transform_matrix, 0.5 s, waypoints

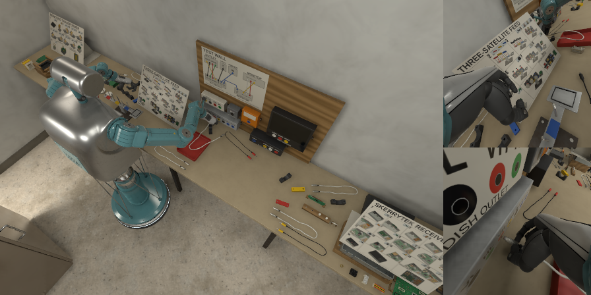R 600 -318 41, 35 25 -90, 2 -97 -26, 1, tips 19 35 106, 20 55 108, 6 46 63. L 406 207 178, -14 -22 -97, -85 53 0, 10, tips 17 -29 107, 18 -65 107, 6 -43 74. Base. Camera -268 -979 1418, 45 30 -84, 56 -83 1
right matrix: 0.936 0.017 0.352 0.600 -0.076 -0.966 0.249 -0.318 0.344 -0.260 -0.902 0.041; gripper: 0.001; thumb: 0.019 0.035 0.106; index: 0.020 0.055 0.108; middle: 0.006 0.046 0.063
left matrix: -0.513 -0.847 -0.140 0.406 -0.818 0.532 -0.220 0.207 0.261 0.001 -0.965 0.178; gripper: 0.010; thumb: 0.017 -0.029 0.107; index: 0.018 -0.065 0.107; middle: 0.006 -0.043 0.074
base: 0.000 0.000 0.000

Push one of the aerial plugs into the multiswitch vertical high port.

right matrix: 0.936 0.018 0.352 0.610 -0.076 -0.966 0.249 -0.317 0.344 -0.260 -0.902 0.044; gripper: 0.000; thumb: 0.020 0.043 0.103; index: 0.021 0.047 0.103
left matrix: -0.513 -0.847 -0.140 0.407 -0.818 0.532 -0.220 0.207 0.261 0.001 -0.965 0.178; gripper: 0.011; thumb: 0.017 -0.028 0.106; index: 0.018 -0.066 0.108
